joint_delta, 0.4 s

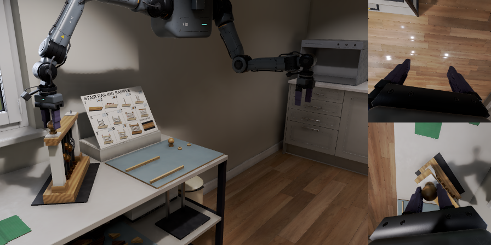R joints -12 103 -69 73 -10 29 -27, 107 -783 327, 0 1 -100, -89 -45 0, 36. L joints 22 4 8 80 2 -102 -11, 550 331 326, 0 0 -100, 0 100 0, 94. Torso joints 749. Camera 1301 -1176 698, -71 64 -30, 67 74 0

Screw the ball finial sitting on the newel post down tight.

R614492435499439489971490
